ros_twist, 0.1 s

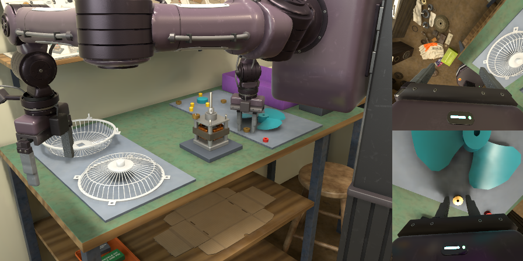R 390 -282 23, 0 0 -100, -96 -27 0, 39. L 443 461 197, 0 0 -100, 33 -95 0, 110. Base. Camera -218 866 589, 54 -74 -41, -81 -58 -1

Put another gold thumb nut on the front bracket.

right_twist: {linear: {x: 0.003, y: -0.001, z: -0.003}, angular: {x: 0.03, y: -0.02, z: 0.00}}
right_gripper: {position: 0.039}
left_twist: {linear: {x: 0.000, y: 0.000, z: 0.000}, angular: {x: 0.00, y: 0.00, z: 0.00}}
left_gripper: {position: 0.110}
cmd_vel: {linear: {x: 0.000, y: 0.000}, angular: {z: 0.00}}
